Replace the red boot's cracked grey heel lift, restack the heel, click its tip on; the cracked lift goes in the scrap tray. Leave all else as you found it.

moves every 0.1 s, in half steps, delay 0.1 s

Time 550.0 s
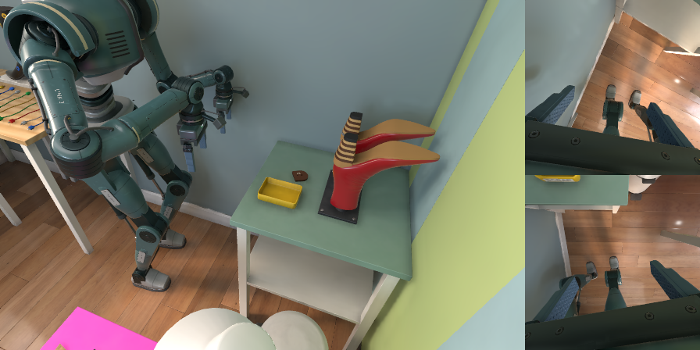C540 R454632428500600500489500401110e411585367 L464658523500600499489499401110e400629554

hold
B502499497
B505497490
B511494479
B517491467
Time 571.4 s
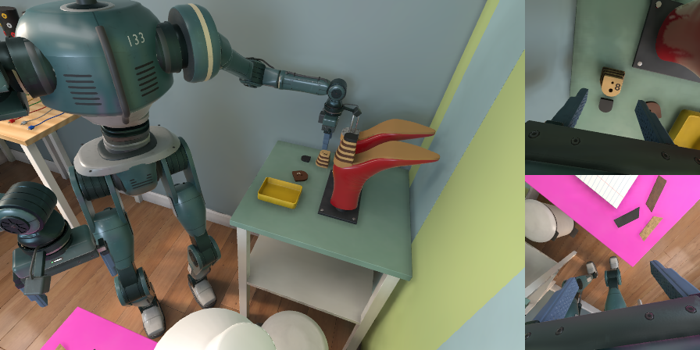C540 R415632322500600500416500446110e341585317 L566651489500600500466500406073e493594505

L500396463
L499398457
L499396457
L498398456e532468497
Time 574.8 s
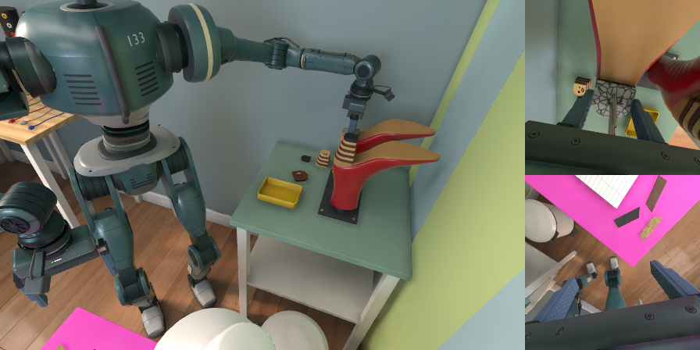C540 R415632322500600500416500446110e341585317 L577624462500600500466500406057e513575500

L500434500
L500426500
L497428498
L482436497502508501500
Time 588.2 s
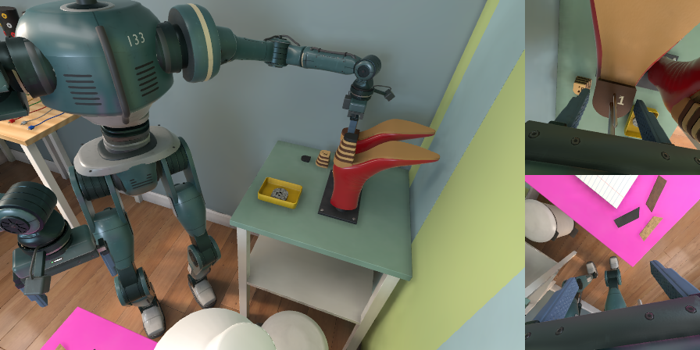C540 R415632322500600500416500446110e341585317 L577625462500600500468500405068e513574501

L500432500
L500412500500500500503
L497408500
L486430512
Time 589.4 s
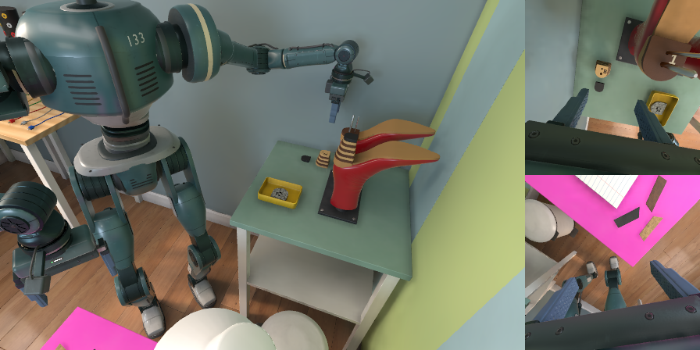C540 R415632322500600500416500446110e341585317 L565623482500600500467500406071e497583508

L504588535e483512503
L502588521
L502588511
L501590506500500500500
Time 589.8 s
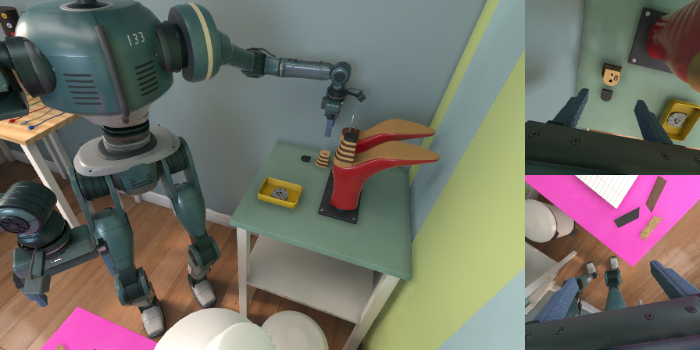C540 R415632322500600499416500446110e341584317 L566642489500600500467500406071e494587509

L500590503
L500582503
L500562500
L500540500
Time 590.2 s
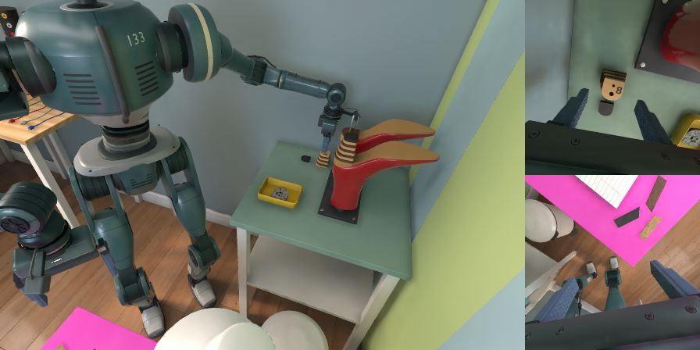C540 R415632322500600500416500446110e341584317 L566660489500600500467500406071e494592506

hold
L500504500
hold
hold
L500518500500498500500
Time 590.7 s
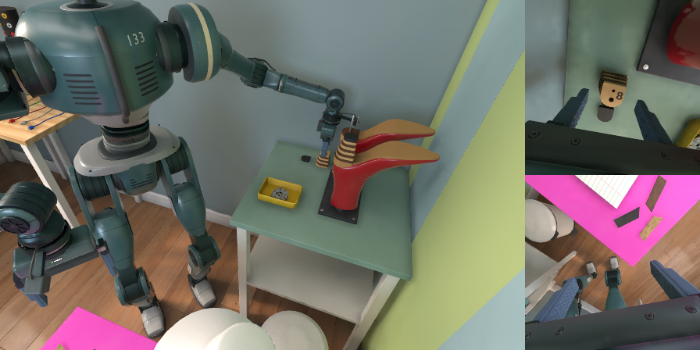C540 R415632322500600500416500446110e341584317 L566663489500600500467500406071e494594504

L500538500500496500500
L499560502500496500500
L500568503
L502558501
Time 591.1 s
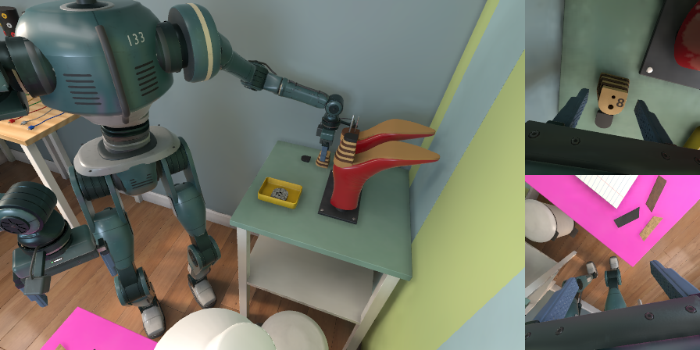C540 R415632322500600500416500446110e341584317 L566670489500600500469500405071e494596502

L501538498
L500518500
hold
hold
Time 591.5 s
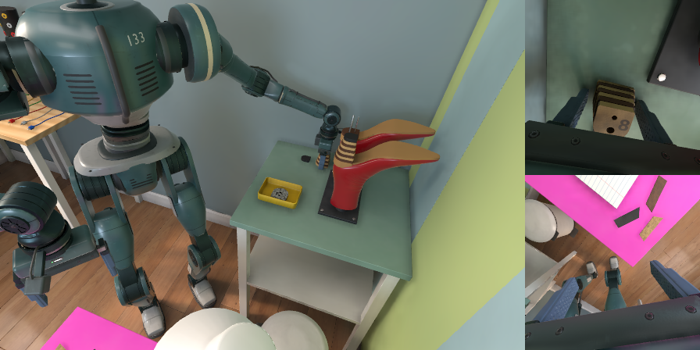C540 R415632322500600500416500446110e341584317 L566680489500600500469500405071e496599499

hold
L500500500502498501460
L500500500502498501460
L500500500500500500460
L500500500500500500460
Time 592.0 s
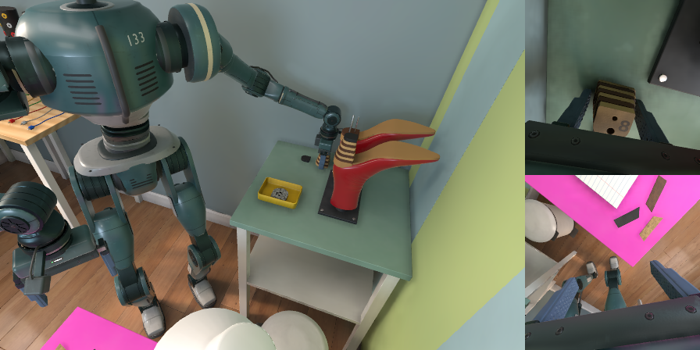C540 R415632322500600500416500446110e341584317 L566680489500600500469500405059e496599499

L500500500500500500490
L500500500500500500490
L500500500500500500490
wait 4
L500482500
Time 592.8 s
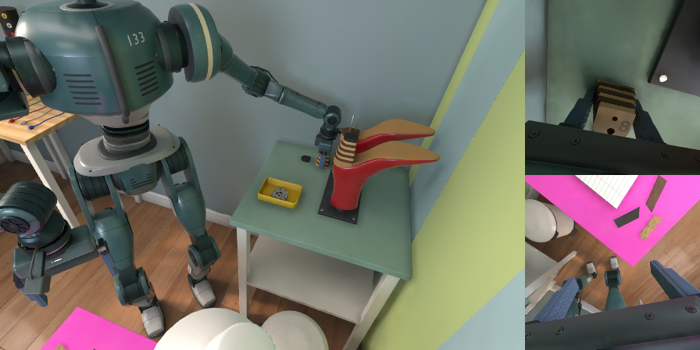C540 R415632322500600500416500446110e341584317 L566680489500600501469500405054e496599499

L500464500
L501442498
L501430498
L501424498
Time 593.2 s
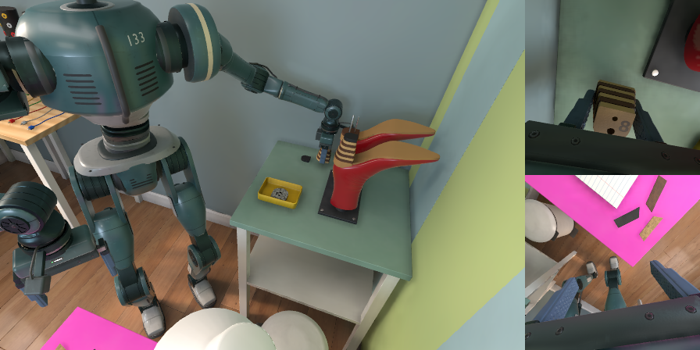C540 R415632322500600500416500446110e341584317 L566671489500600501469501405054e495597501

L498426499
L495428496
L495428494e496474519
L493430490
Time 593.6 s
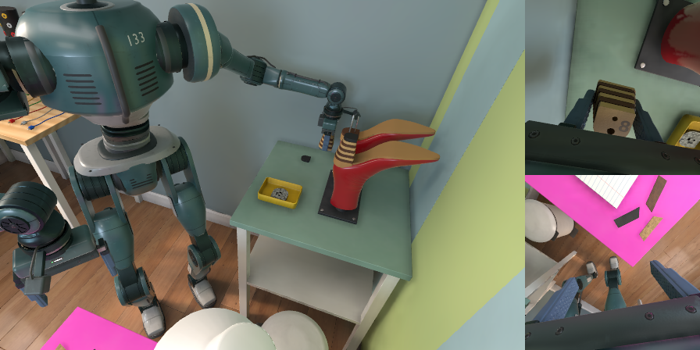C540 R415632322500600500416500446110e341584317 L565656489500600500470500405054e493592506

L492432487
L490436483
L489438482
L485438479
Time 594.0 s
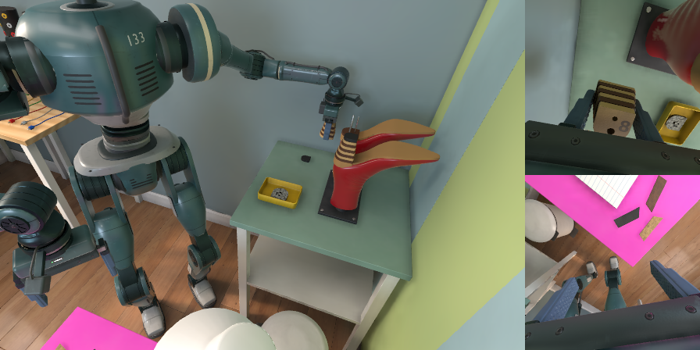C540 R415632322500600500416500446110e341584317 L564642486500600500469500405054e493588509

L484440478
L483442475
L482442474
L482442474
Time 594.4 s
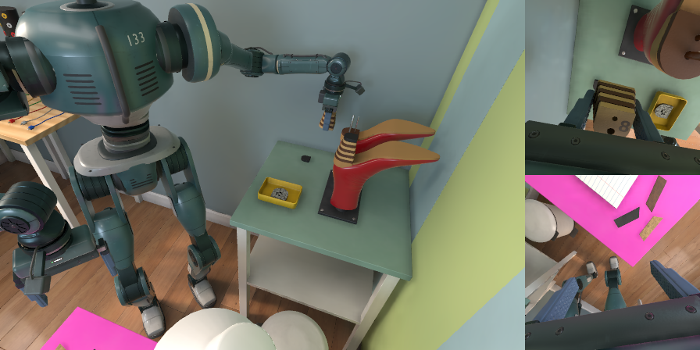C540 R415632322500600500416500446110e341584317 L560629481500600501469501405054e492586510

L483444475e508486503
L490444473
L497440470
L515436464
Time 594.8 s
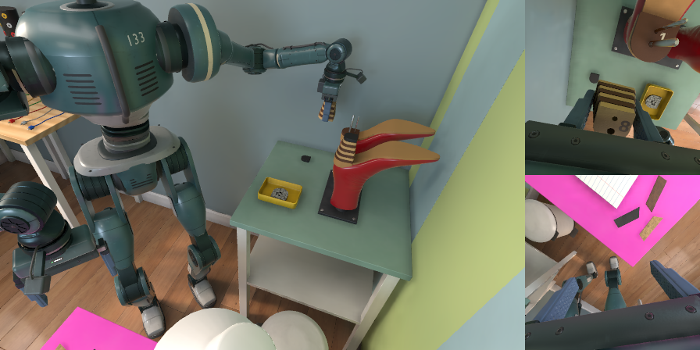C540 R415632322500600499416500446110e341584317 L558617476500600501469501405054e494584510

L531436458
L555440456
L571446455
L574458458498502499500
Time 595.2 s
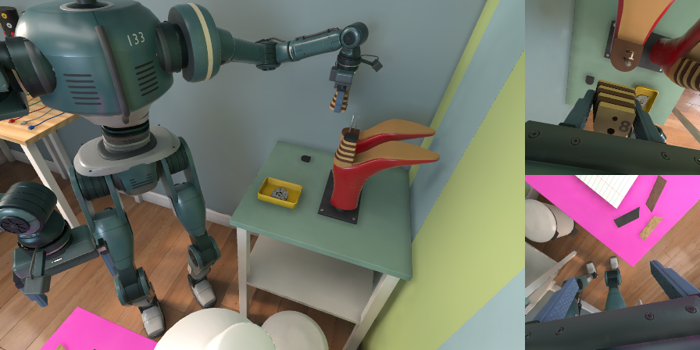C540 R415632322500600499416500446110e341584317 L566604468499600501469500405054e505578505

L563472465
L540502480
L516526492
L503536500
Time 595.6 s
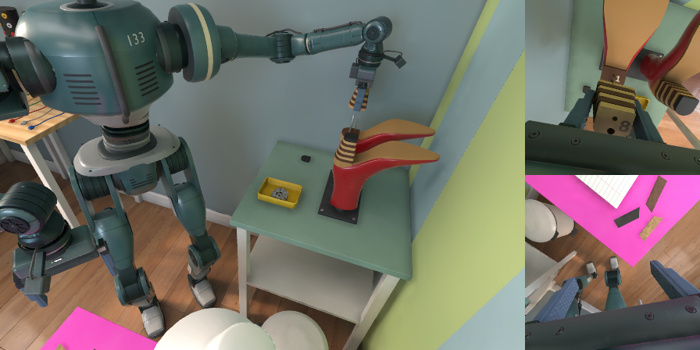C540 R415632322500600500416500446110e341584317 L577600462500600500469500405054e516569499

L500530500e495498506
L500518500
hold
hold
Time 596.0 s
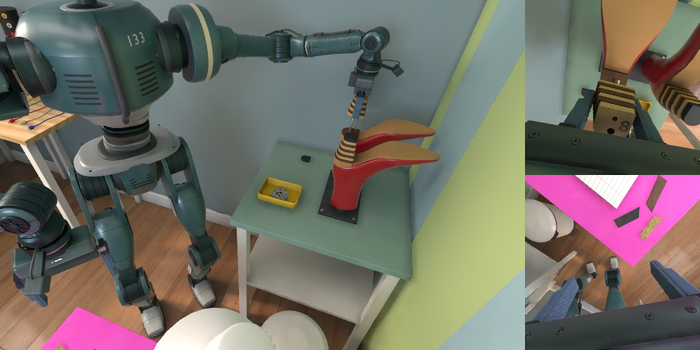C540 R415632322500600500416500446110e341585317 L577606462500600500469500405054e515569500

hold
L500504500
L500508500
L499514502
L499514502
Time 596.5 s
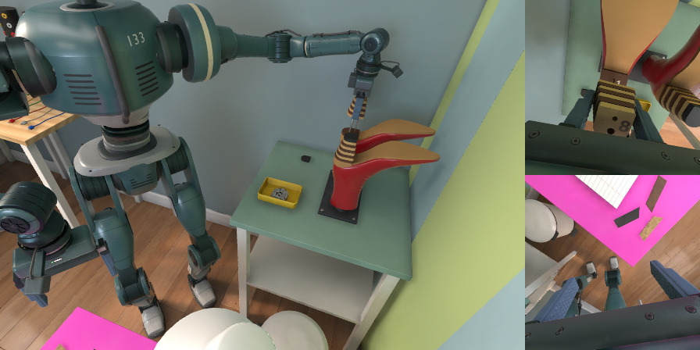C540 R415632322500600500416500446110e341584317 L577607462500600500469500405054e515570500

L500510500
hold
hold
hold
L500508500
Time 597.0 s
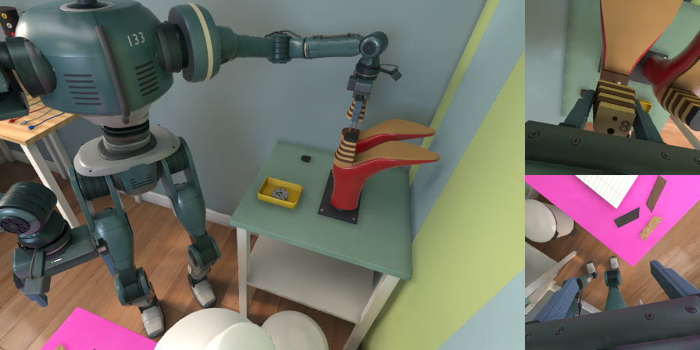C540 R415632322500600500416500446110e341584317 L577609462500600500469500405054e515570500

L500520500
L499528502
L500530500
L500530500
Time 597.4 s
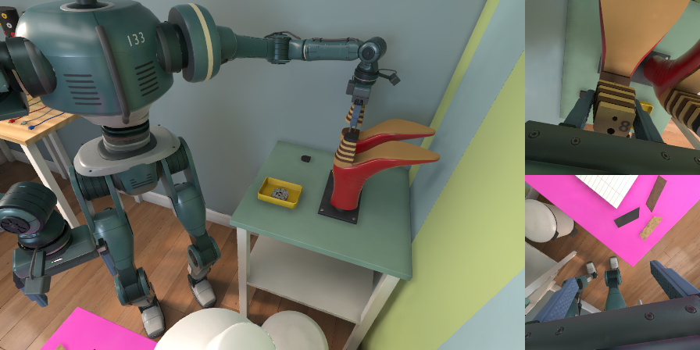C540 R415632322500600500416500446110e341585317 L577614462500600500469500405054e514571500

L500530500
L500530500
L500528500
L500526500
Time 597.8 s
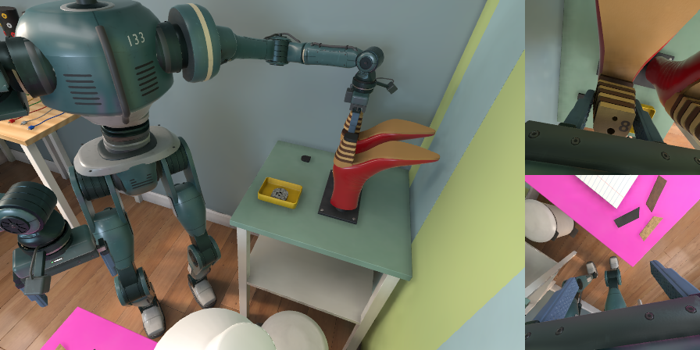C540 R415632322500600500416500446110e341585317 L577620462500600500469500405054e514572501

L500522500
hold
hold
hold
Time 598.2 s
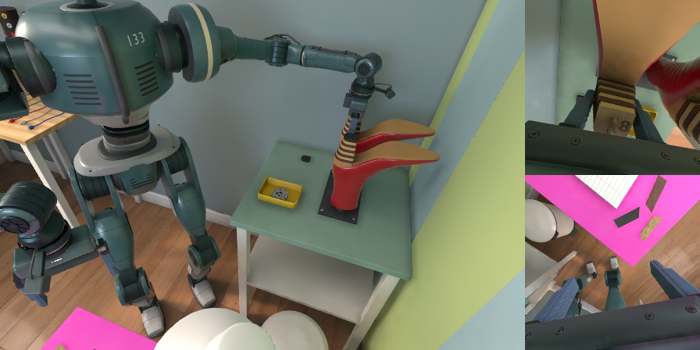C540 R415632322500600500416500446110e341584317 L577624462500600500469500405054e513573501

L499502502500500500511
hold
hold
hold
L501490498
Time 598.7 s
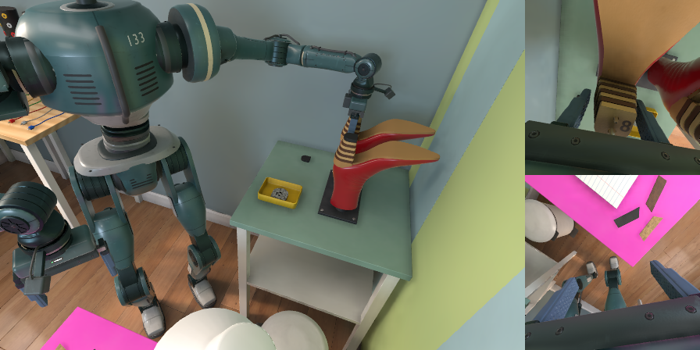C540 R415632322500600500416500446110e341585317 L577624462500600500469500405065e513573501

L501474498
L501450498
L500426500
L494412501500500500485e511484496
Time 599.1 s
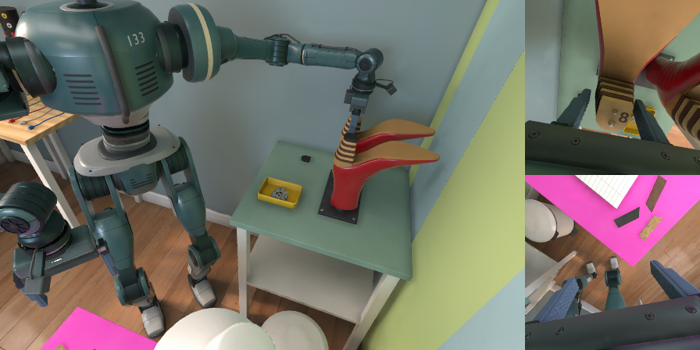C540 R415632322500600500416500446110e341585317 L577619462500600500469500405065e514572500

L483414503e504486501
L467448511
L449500522
L445550534502502501500
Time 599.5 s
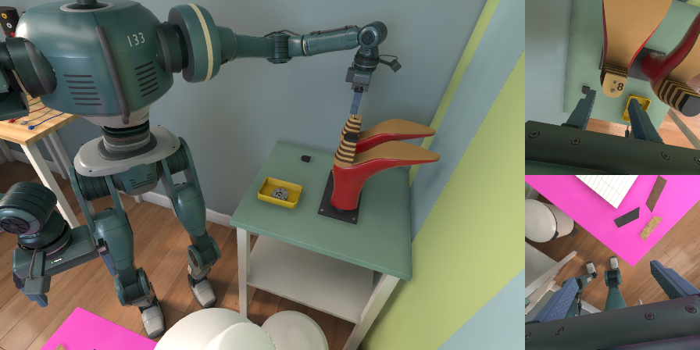C540 R415632322500600500416500446110e341585317 L574603462500600500469500405050e514571501

L456580542
L468594546
L473598547
L472598544e443526523
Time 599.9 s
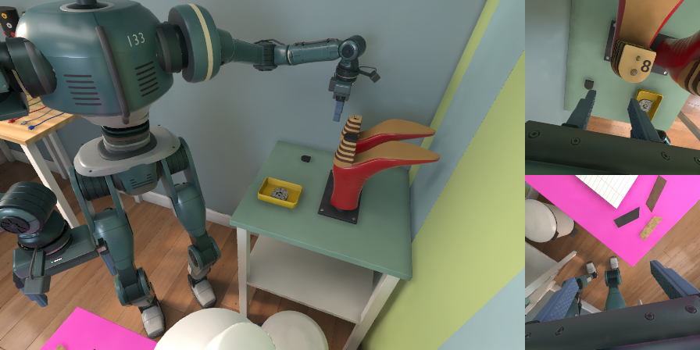C540 R415632322500600500416500446110e341585317 L564617470500600500468500405050e502580507

L472596544
L471596546500502500500
L471596549e446548500
L473596547e448550494
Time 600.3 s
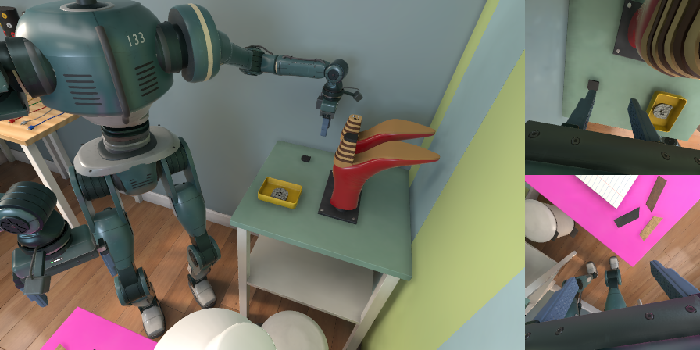C540 R415632322500600500416500446110e341585317 L558637480500600500467500406050e491586511

L472596544
L471596546
L473596547
L476594539
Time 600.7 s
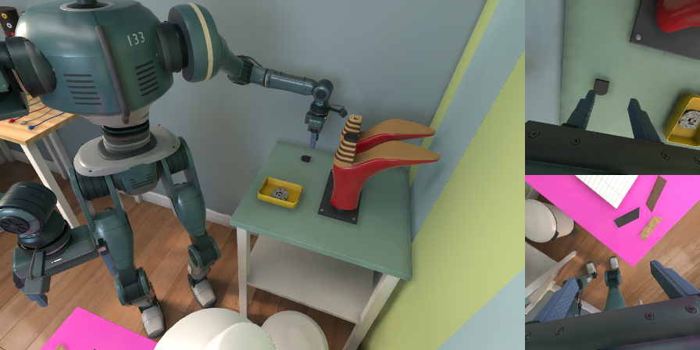C540 R415632322500600500416500446110e341584317 L552657489500600500467500406050e481594510

L483588530
L490572517
L497550508
L499528502500502500500
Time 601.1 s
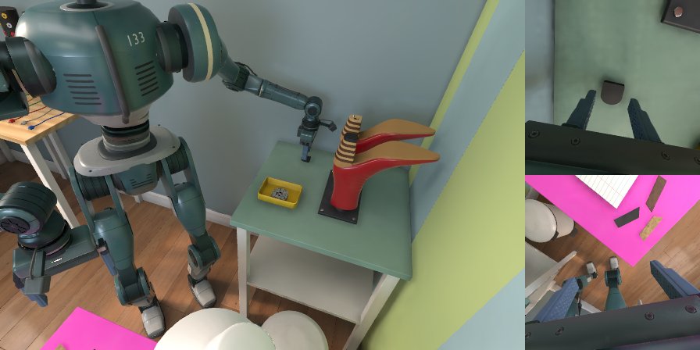C540 R415632322500600500416500446110e341584317 L548676496500600500467500406050e478599507

L500512500
hold
hold
hold
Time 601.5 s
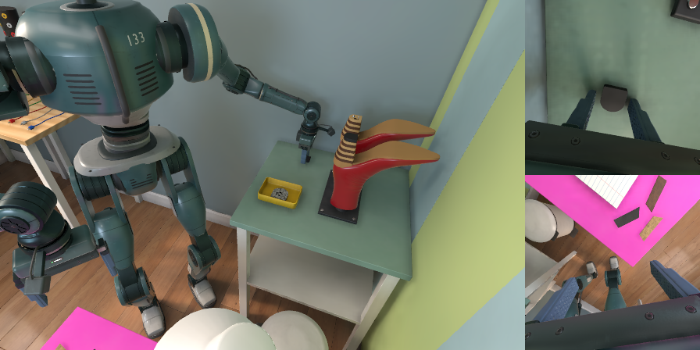C540 R415632322500600500416500446110e341584317 L548679496500600500466500406050e478601506

L500500500500500500460
L500500500500500500460
L500500500500500500460
L500500500500500500464
hold
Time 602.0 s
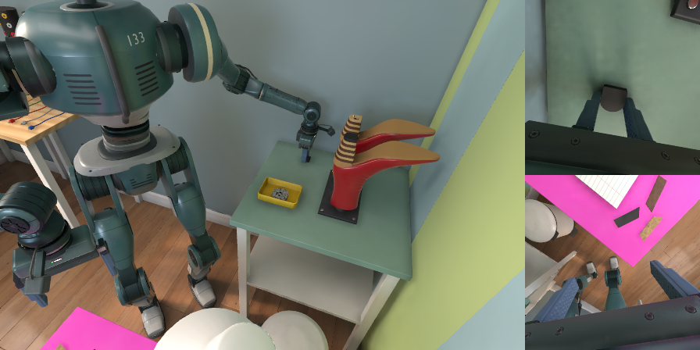C540 R415632322500600500416500446110e341584317 L548679496500600500466500406035e478601506

hold
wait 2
L500482500
L500462500
L500432497
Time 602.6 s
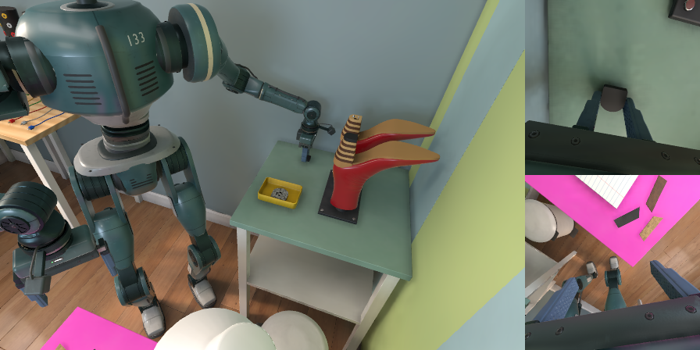C540 R416632322500600500416500446110e341584317 L548677496500600500466500406034e478600507

L502408494
L507394488e498480516
L513394480e506492505
L517394473e519490501
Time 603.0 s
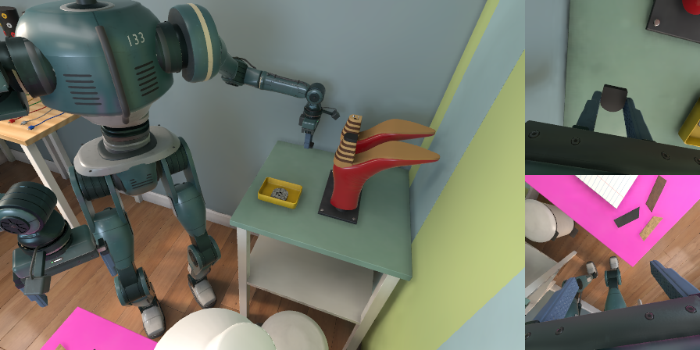C540 R415632322500600500416500446110e341585317 L549658494500600500466500406034e476595511

L521394468
L519396467
L521396465
L522398464e548462503
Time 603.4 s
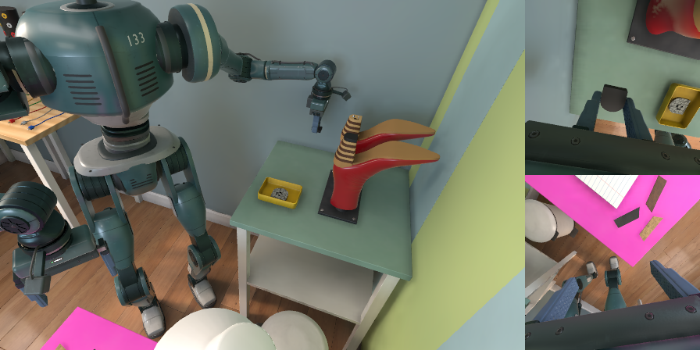C540 R415632322500600499416500446110e341585317 L553636488500600500466500406034e482592511

L526402462e554458500
L532408457e562460491
L541416451
L550426445
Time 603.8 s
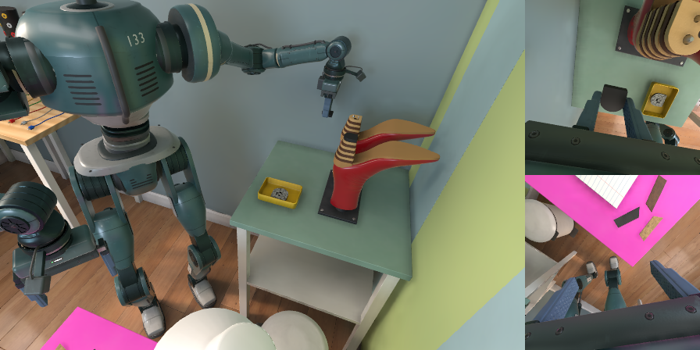C540 R415632322500600499416500446110e341585317 L559616479500600500466500406034e493584510

L557434440
L562440436
L562450436
L547480453
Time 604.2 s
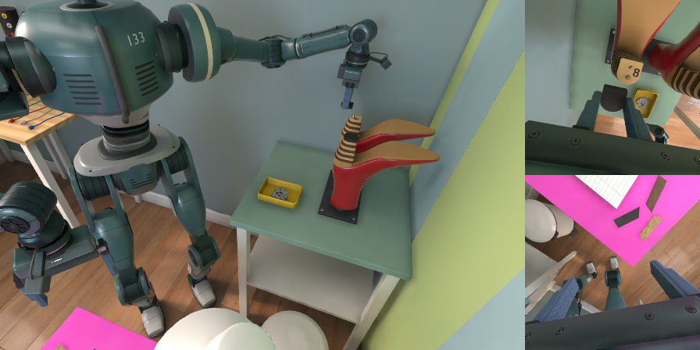C540 R415632322500600499416500446110e341584317 L571602467499600500466500406034e509575503

L530510470
L514530488
L505534496
L500522500
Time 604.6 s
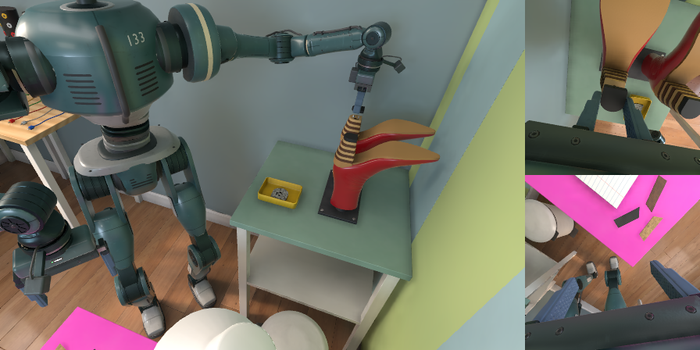C540 R415632322500600500416500446110e341584317 L577604462499600500466500406034e516570499

hold
hold
L499506502
L499512502500502500500
L499516502
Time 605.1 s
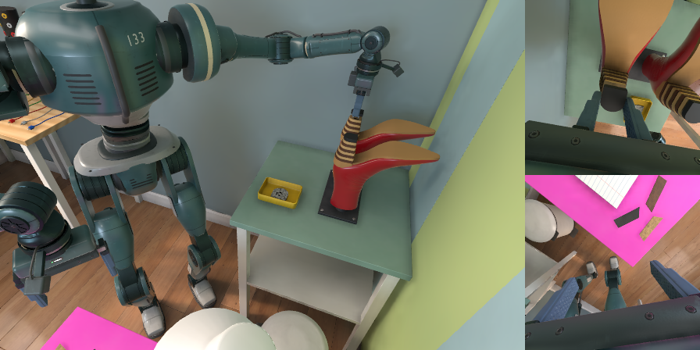C540 R415632322500600500416500446110e341584317 L577606462500600500466500406034e515571499

L500516500e496498505
L500516500e496496505
L500516500
L500522500500500500500
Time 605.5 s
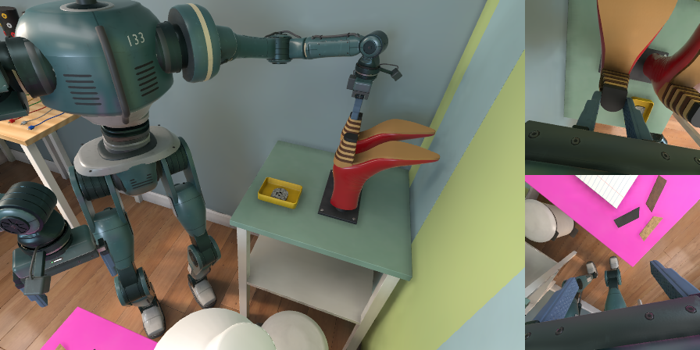C540 R415632322500600500416500446110e341585317 L577609462500600500465500406034e515571500

L499526502
L500528503
hold
hold
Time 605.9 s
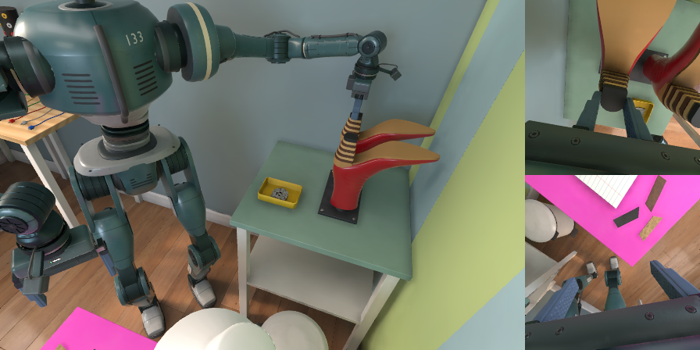C540 R415632322500600500416500446110e341584317 L577609462502600500465501406034e515571500

L500532503
L499538502
L499544502
L499546502
hold
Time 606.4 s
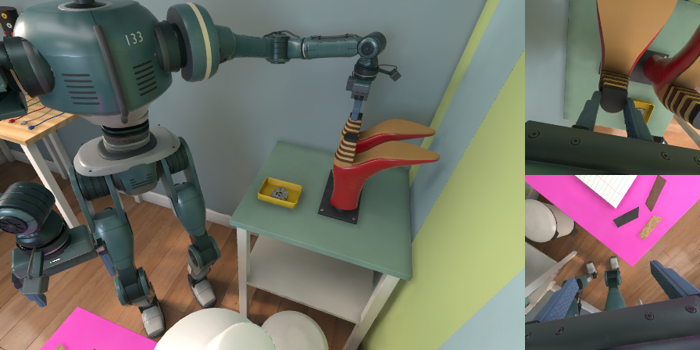C540 R415632322500600500416500446110e341584317 L577610462502600500465501406035e514571500

hold
L499542502
hold
L499540502
L499532502
L499520502
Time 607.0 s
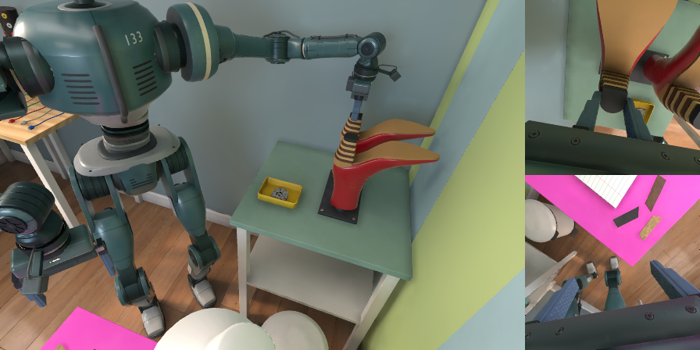C540 R415632322500600500416500446110e341584317 L577610462502600500465501406034e514571500

L499508502
L500500500
L500498500
hold
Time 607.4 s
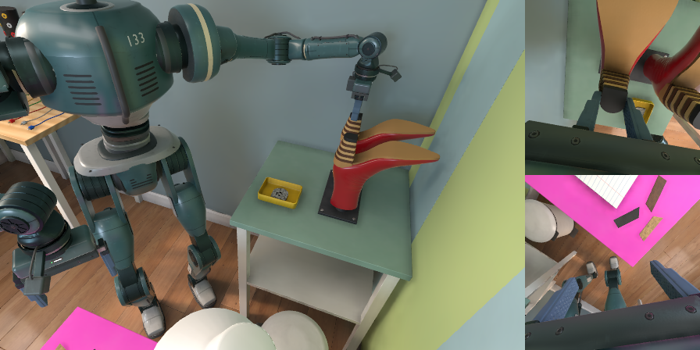C540 R415632322500600500416500446110e341585317 L577610462501600500465500406034e514572500

hold
L500498500500500500511
hold
hold
hold
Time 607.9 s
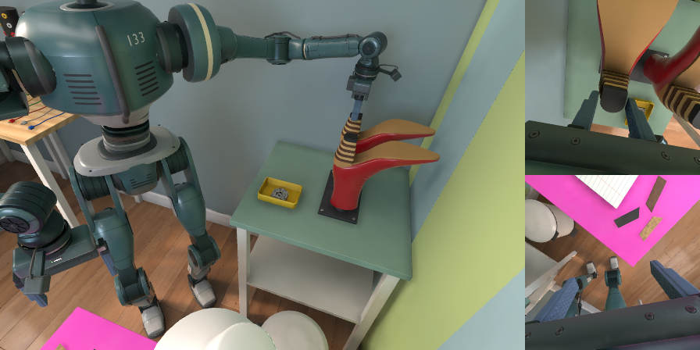C540 R415631322500600499416500446110e341584317 L577609462501600500465501406045e514571500

L500498500499500502535
L500484500
L498468496500500500500
L489450484
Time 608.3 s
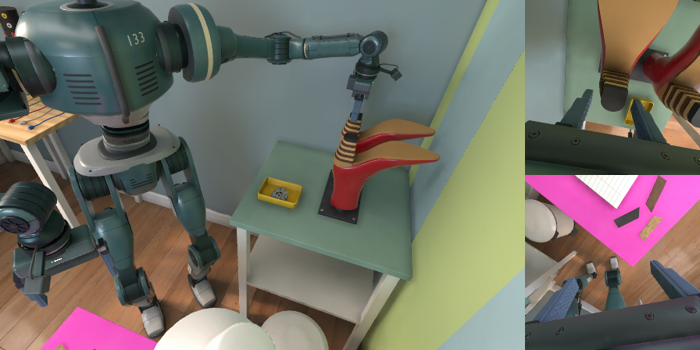C540 R415632322500600499416500446110e341584317 L577608462500600500465500406063e515571500

L475438469
L458440449
L446452435e510486493
L446468432e509486494
